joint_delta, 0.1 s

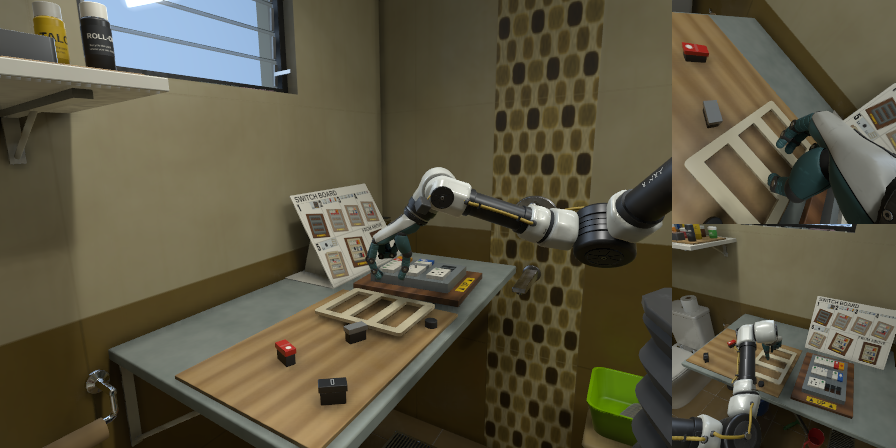R joints 14 47 101 41 -74 12, 497 -458 115, 0 0 -100, 100 -7 0, 35, tips 15 22 124, 24 72 125, 6 72 125, -10 41 66, -22 39 59. Torso joints 365. Base. Camera 367 400 393, 28 -94 -18, -96 -28 -4

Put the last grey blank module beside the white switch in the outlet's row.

R560446473561462320499t500500500i500500499r500500500l501499500 B500500500
